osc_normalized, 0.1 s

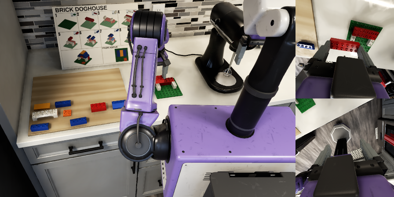R 361 -149 326, 0 0 -100, 0 -100 0, 94. L 550 162 91, -1 0 -100, 23 -97 -1, 89. Base. Camera -325 270 795, 72 -7 -69, -4 -100 7

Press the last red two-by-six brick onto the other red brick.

[0.000, 0.000, 0.000, 0.000, 0.000, 0.000, -1.00, 0.062, -0.075, -0.026, 0.001, -0.004, -0.010, -0.67, 0.000, 0.000, 0.000]
